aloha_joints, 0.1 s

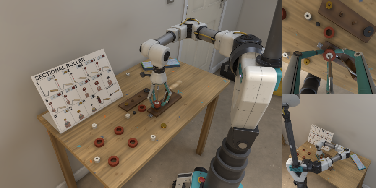R joints 89 51 -90 120 -96 88 5, 410 -144 838, 0 0 -100, -44 -90 0, 46, tips 0 -28 198, 26 15 199, -25 16 199. Torso joints 285. Base. Camera 240 731 1555, 23 -77 -59, -96 -29 1
[1.556, 0.897, -1.562, 2.101, -1.673, 1.544, 0.085, 0.26, 0.000, -0.028, 0.198, 0.026, 0.015, 0.199, -0.025, 0.016, 0.199, 0.285, 0.000, 0.000, 0.000]

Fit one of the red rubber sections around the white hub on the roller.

[1.556, 0.898, -1.562, 2.102, -1.673, 1.544, 0.085, 0.30, 0.000, -0.032, 0.198, 0.028, 0.017, 0.199, -0.028, 0.017, 0.199, 0.285, 0.000, 0.000, 0.000]
